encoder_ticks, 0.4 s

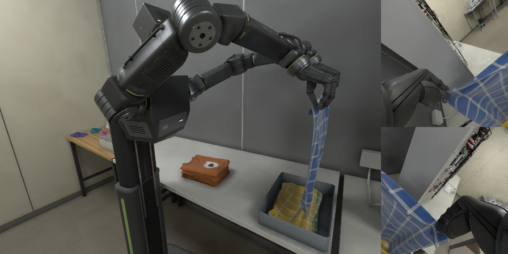R joints 127 -1 -119 75 92 -65 86, 601 66 453, 9 3 -100, 98 -17 9, 0, tips 13 28 105, 18 40 105, 4 41 107, -10 38 102, -23 40 91. L joints 125 48 -119 77 102 -52 15, 649 297 467, 9 -2 -100, -98 20 -9, 0, tips 14 -41 104, 20 -45 107, 3 -37 105, -11 -39 102, -23 -40 92. Torso joints 812. Base. Camera 519 -577 547, -47 85 -25, 88 47 -6
3495,2036,695,2898,3093,1308,3024,0,13,28,105,18,40,105,4,41,107,-10,38,102,-23,40,91,3471,2598,692,2927,3210,1454,2224,0,14,-41,104,20,-45,107,3,-37,105,-11,-39,102,-23,-40,92,812,0,0,2048

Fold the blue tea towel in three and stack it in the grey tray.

3477,2039,714,2894,3069,1294,3027,0,16,59,90,15,25,97,4,29,100,-10,38,102,-23,41,92,3479,2592,668,2924,3225,1470,2217,0,17,-70,88,15,-25,97,4,-29,100,-11,-39,102,-23,-40,91,811,0,0,2048
